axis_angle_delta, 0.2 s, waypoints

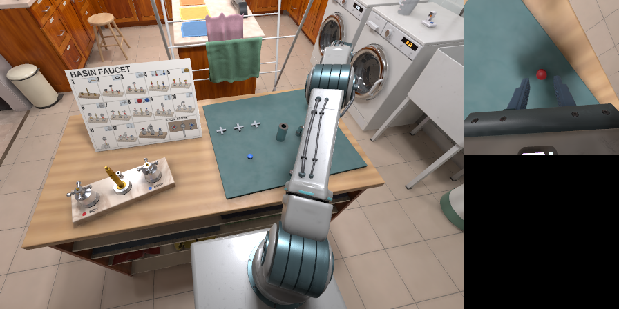R 649 -369 61, 0 1 -100, -53 -85 -1, 39. Base. Camera -4 136 681, 58 -11 -80, -19 -98 0

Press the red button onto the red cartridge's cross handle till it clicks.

position: 0.0 0.0 -0.1; rotation: -0.66 -0.74 0.14 0.3
base: 0.0 0.0 0.0
